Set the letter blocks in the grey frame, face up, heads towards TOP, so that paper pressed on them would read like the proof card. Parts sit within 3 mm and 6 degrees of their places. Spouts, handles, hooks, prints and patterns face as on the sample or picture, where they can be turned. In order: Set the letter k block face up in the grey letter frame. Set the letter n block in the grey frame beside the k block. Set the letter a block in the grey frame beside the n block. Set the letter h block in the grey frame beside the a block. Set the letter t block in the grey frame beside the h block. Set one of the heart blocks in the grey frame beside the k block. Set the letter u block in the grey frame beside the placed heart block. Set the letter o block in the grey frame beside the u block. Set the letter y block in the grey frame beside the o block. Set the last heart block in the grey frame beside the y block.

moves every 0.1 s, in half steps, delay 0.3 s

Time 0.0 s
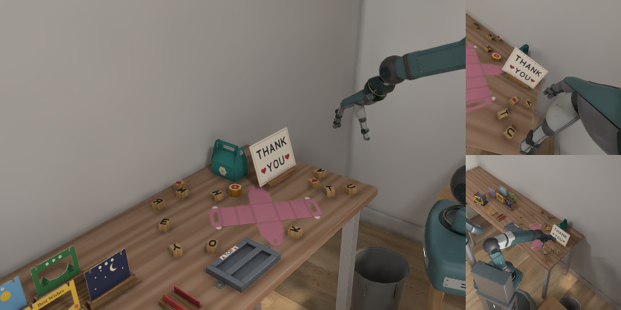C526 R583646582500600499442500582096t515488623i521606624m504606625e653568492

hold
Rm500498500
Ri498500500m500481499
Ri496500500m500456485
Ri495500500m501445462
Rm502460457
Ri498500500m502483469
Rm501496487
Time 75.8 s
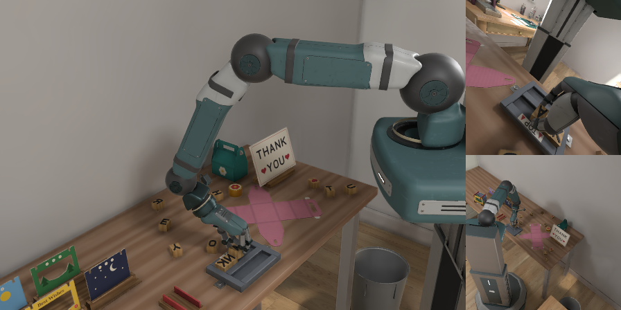C526 R496690502511598516587498451017t514525624i515568625m507545564e509564493

R498506494
hold
hold
hold
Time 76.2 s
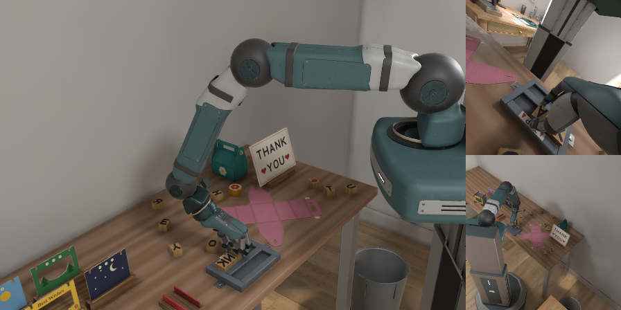C526 R496693502511598516588498452017t514525624i515568625m507545564e509567492

Rt501504499i501496499
R500498500t500499500i500499500
R498496501t500498500i500502500
R498494501t500496500i500504500
R500484500
R500470500501502502500m500500502
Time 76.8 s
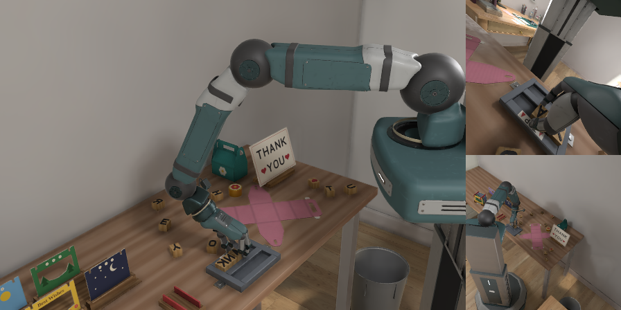C526 R496693502511598516588499452017t515524624i515568625m507545564e508567492

R500456506507510502500m500499505
R499450517515520505500m500500506
R498464531529540509500i500501500m500500506
R495484544539558514500m500499505
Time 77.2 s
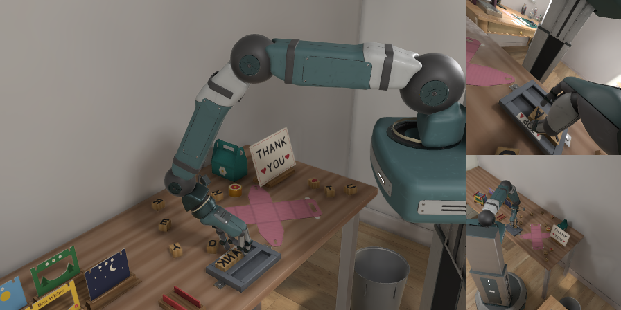C526 R496689502510598517588499452023t515521624i515572625m507545564e509564492

R493498551544572515500
R491502555544580518500m499499502
R490502559543584519500
R491502560538588520500m500500501
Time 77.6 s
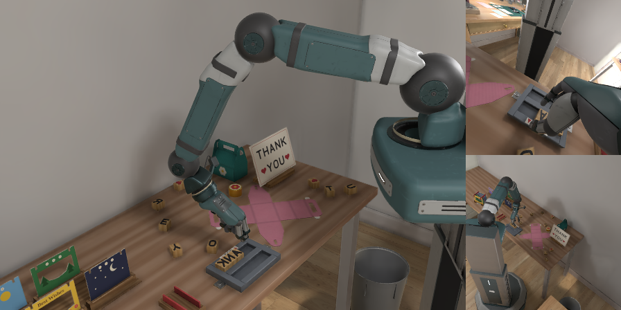C526 R495682508510594532571516431023t515520624i515573625m507544572e511554495

R490502562535590520500
R488500563532592522500
R489500564528592523500
R491500566525592523500
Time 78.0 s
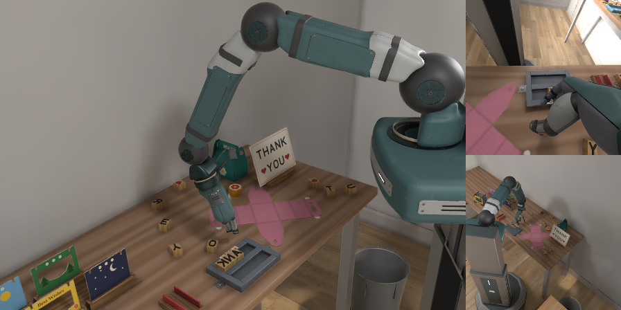C526 R493682521524583550517547413023t515520624i515573625m506543574e515551502

R491500566522594526500
R492498567519594528500
R493498569515596530500
R495498570512594532500
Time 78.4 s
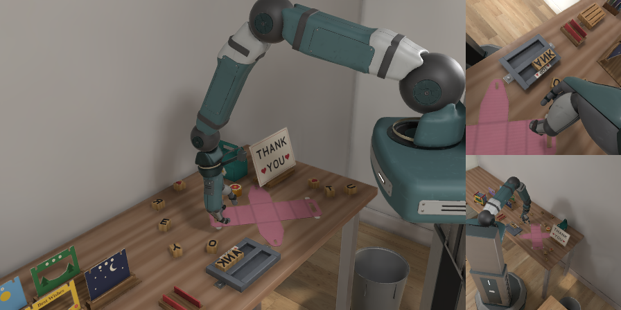C526 R492682533542579545462561431023t515520624i515573625m506543574e520548510

R496498569510594533500
R499496569507592536500
R502496570505590540500
R503496568502588543500
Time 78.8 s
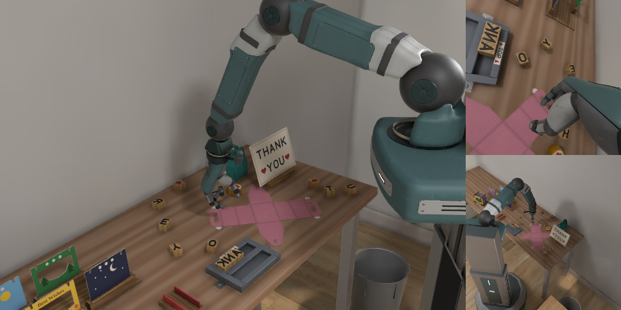C526 R490682548549585519415551490023t515520624i515573625m506543574e525546518

R505498567499588545500
R506500566499584548500
R508502564496580551500
R509502560496574551500
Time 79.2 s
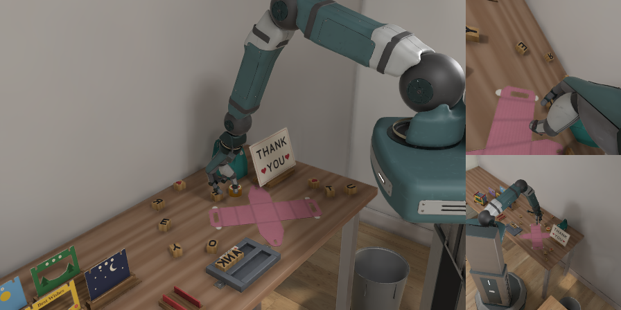C526 R489682562527596495417526550023t515520624i515573625m506543574e532546525

R508508549495558544500
R507516536497542534500
R504522520498524520500
R502524509501510510500
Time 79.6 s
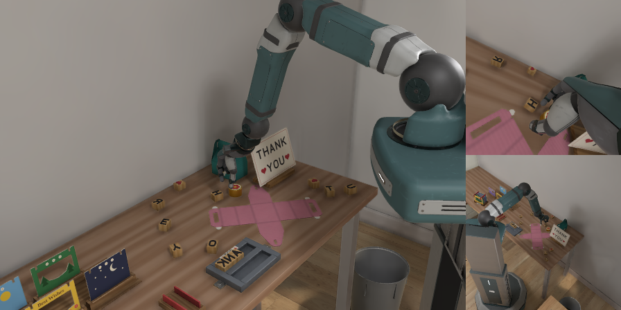C526 R489682575486598487454505589023t515520624i515573625m506543574e536549531

R500516503500504503500
hold
R501500502500500500500
hold
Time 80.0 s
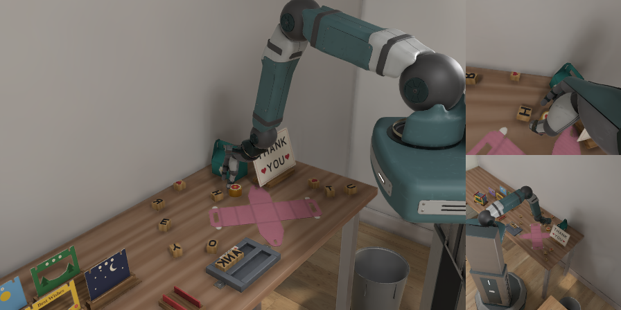C526 R489685580467594491473500596023t515520624i515573625m506543574e537555534

hold
hold
R493504498
R485510497500498500500
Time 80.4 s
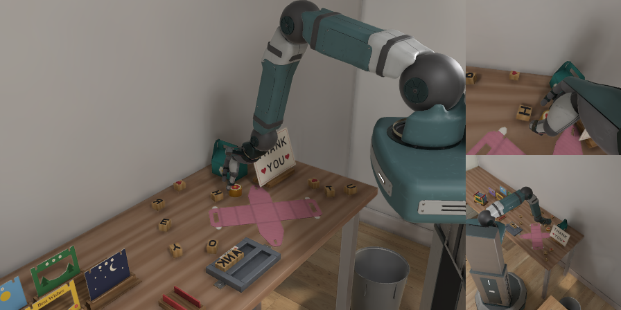C526 R489686580466594491474500597023t515520624i515573625m506543574e537556535

R475518495500496500500
R469524495500496503500t500501500
R472528495t501504500i501497500m500500499
R479526497t500505500i500496500m500501500
R489520499500498500500t500508500i500492500
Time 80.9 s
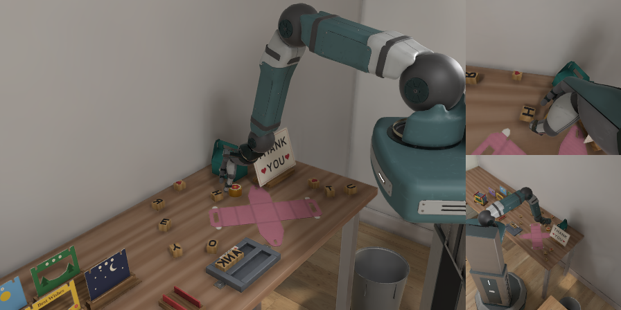C526 R486688580466594490472500596023t515520624i515573625m506543574e536558534

R497514500t500504500i500497500m500500499
R500506500t500503500i500497500m500500501
Rt500499500i500496500
hold
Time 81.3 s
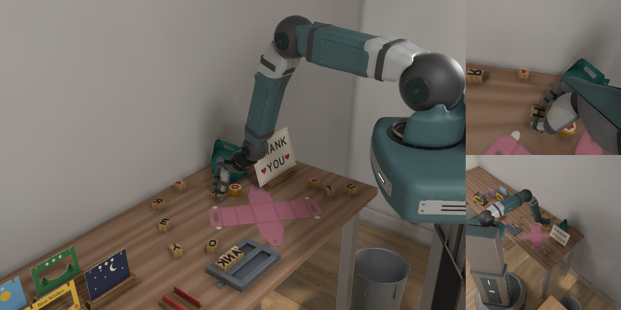C526 R481694579466593489471500596016t515525624i515569625m507544574e534564533

Rt500502500i500499500
Rt500506499i500499499m500500498
R499502498502492493500m500500497
R497502500507480484500i500497499m500500497
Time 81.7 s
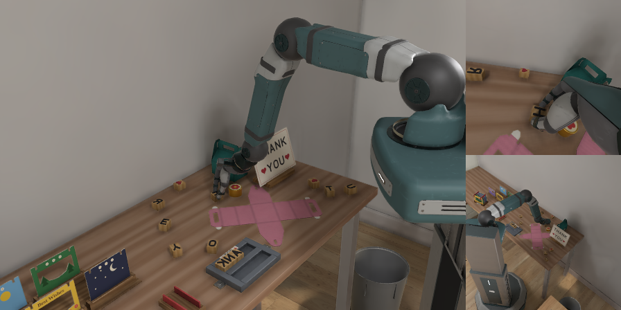C526 R481694579466593489471500596013t515527624i515566625m507544574e534565533

R493502501513464473500m500500497
R492500499518450463500m500500497
R492500497524440461500i501496500
R492502494528434462500m500500498
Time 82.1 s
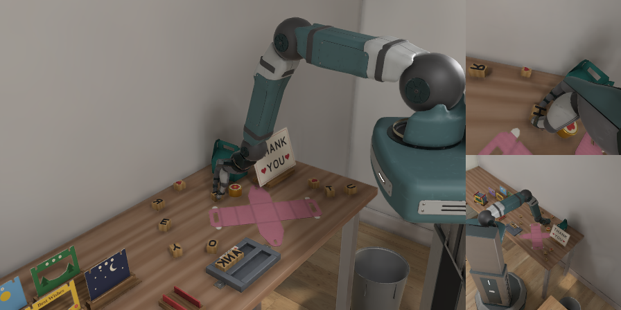C526 R481695579471595489465500594012t516529624i515566625m507544572e533565533

R492502491535434467500
R495504491538436470500
R497504490540438476500
R498506489543444479500
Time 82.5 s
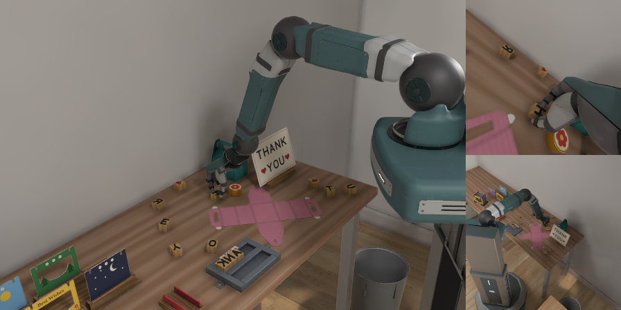C526 R481695579500600501430500571011t516529624i515566625m507544569e532564532

R499506490545450485500
R502506490543456489500
R502506493536468493500
R502506496523480496500t499502499i500497499
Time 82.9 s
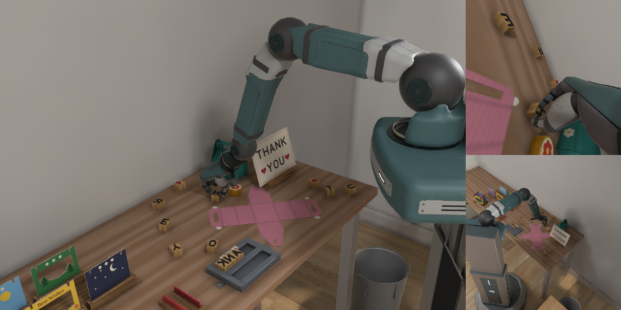C526 R480695578511594533406500533011t516529624i515566626m507544568e530564529

R500502497511490498500t500501500i500499500
Rt500499500i500501500
R502500499501500502500t500497500i500503500
Rt500495500i500505500
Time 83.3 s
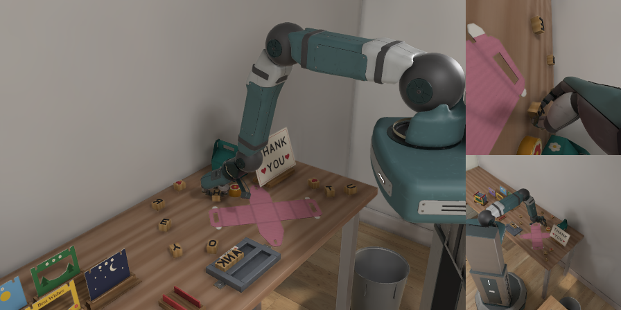C526 R481695578506583556401500511011t515529624i515566626m507544568e528567528

R500500500496504501500t500489500i500510500m500500502
R498498504486510502500m500499503
R498496507470526505500t500494500i500505500m500500505
R498494510457542511500
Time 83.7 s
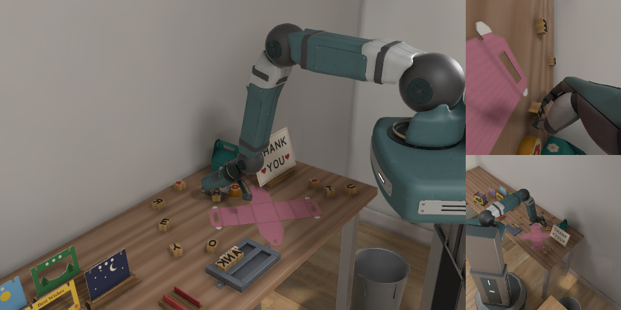C526 R481695578505580559400500508014t515527624i515568626m507544568e528567528

R498494510449556517500
R501496510446568523500m499500501
R503496510448576531500
R505496509453580537500m500500501
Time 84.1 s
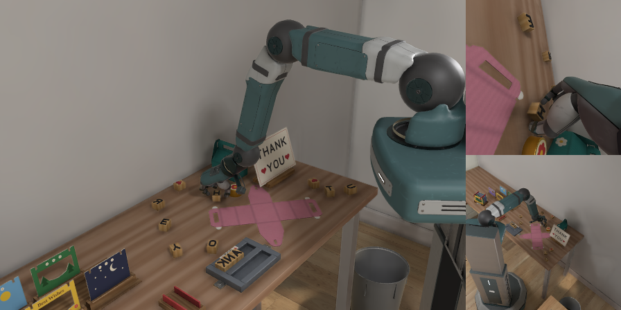C526 R481695578509589545402499521028t515517624i515577626m507543572e529565529

R508498506461580544500
R512500505466580550500
R513502502473572555500
R511504501480562554500t500501500i500499500
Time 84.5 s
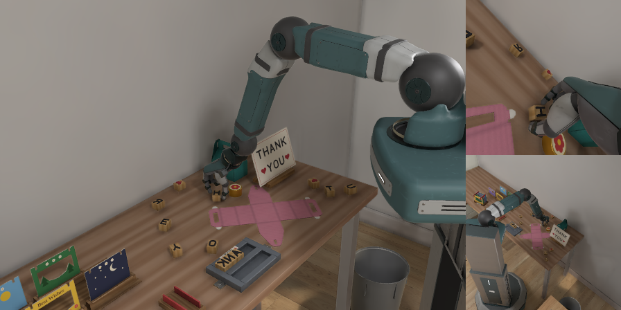C526 R481695579500600501430499572028t515517624i515577626m506544574e532564531

R510504499487544543500t500504500i500495499m500500498
R507502499493528529500t500505500i500495500m499500500
R503500500497512515500t500505500i500494500
R500500500500504506500i500497500m500500499
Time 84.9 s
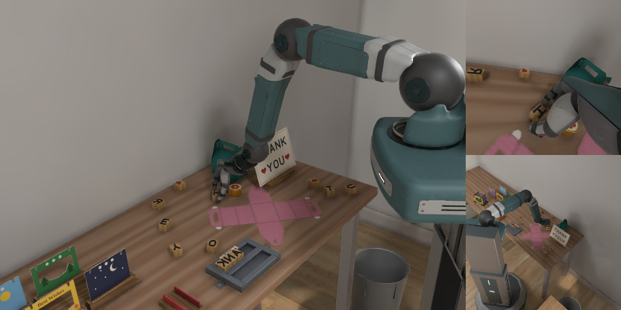C526 R481695579460591491476500597028t515517624i515577626m506544574e534566533

R500500500t500503500i500496500m500500501
Rt500503500i500495500
Rt500504500m500500501
Rt500499500i500499500
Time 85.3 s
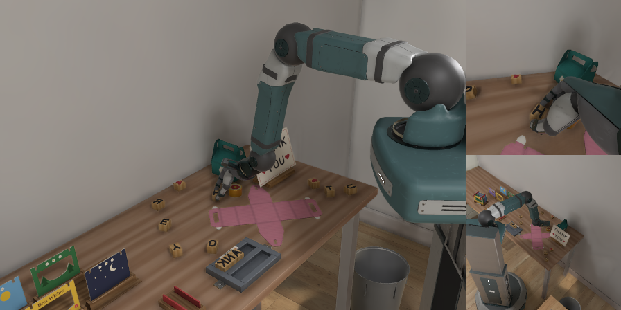C526 R481694579446584494489500599020t515522624i515571625m506544574e534568534

Rt500503499i500496499m500500498
Rm500500497
Rt500505499i500495499m500500497
Ri500496499m500500497
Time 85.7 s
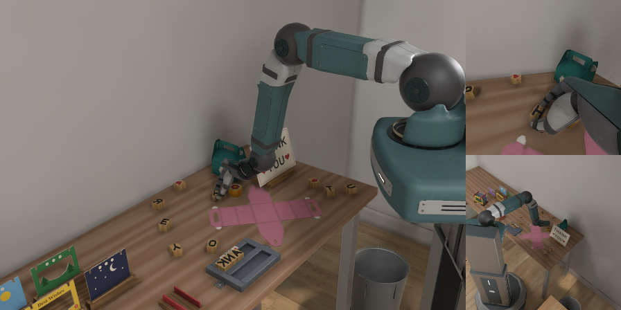C526 R482694579446584494489500599017t515524624i515568626m506543574e534568534

Rm500500497
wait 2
R498500501502494493500
R496500501503486485500
R493500501505474472500
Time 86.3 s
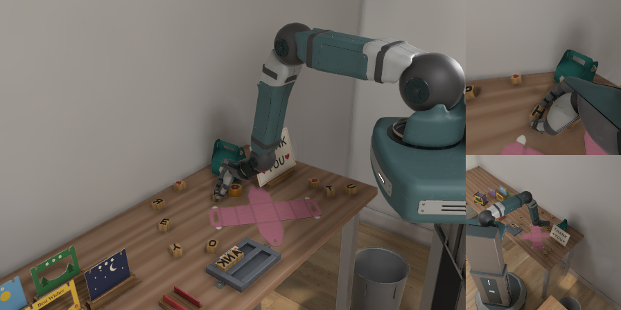C526 R482695579447584494489500599017t515524624i515567625m506544569e534568534

R493500501510462462500
R493498501515454459500
R492498499517448459500
R492500497519444460500
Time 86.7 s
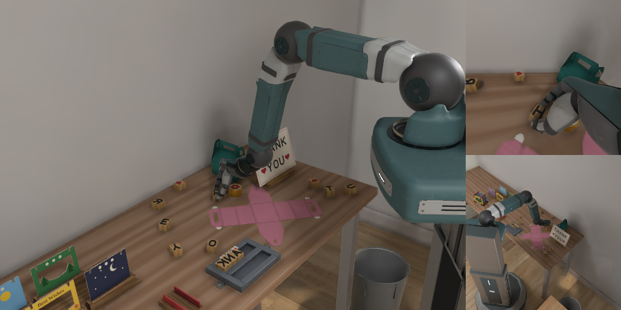C526 R481695579457590491479500598016t515524624i515567625m506543569e534567534

R493502495523444465500
R493502495519454473500
R496502495514468483500
R499502498509484492500
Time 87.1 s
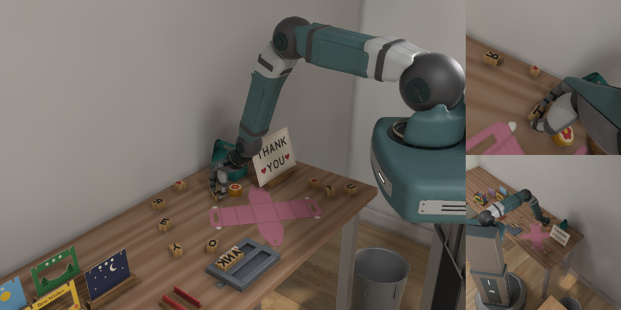C526 R481695579485598492450499586017t515524624i515567625m506543569e533564532

R499498498503494497500
R499486498
R502472496
R508450475498502501500
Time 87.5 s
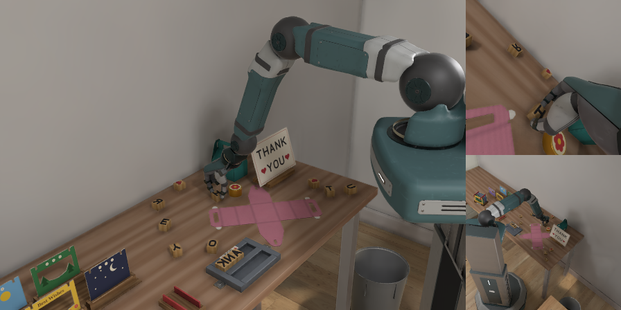C526 R481695579503600504426500567017t515524624i515568625m506543569e532564531

R514434449497500503500
R524446411495500504500
R532468380494500505500
R537488365492498507500
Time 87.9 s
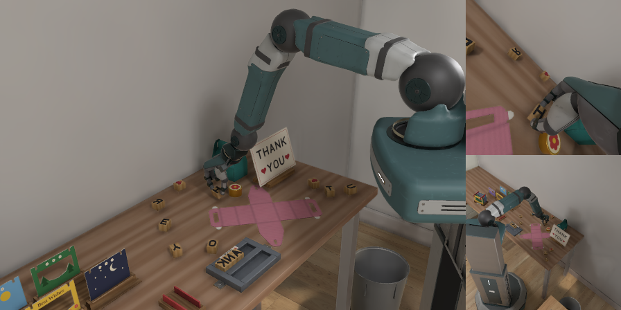C526 R481689577503600503426500567016t515524624i515568625m506543569e532558530

R538498357492496507500
R539502351492494507500
R539500351491492505500
R538500357491490505500
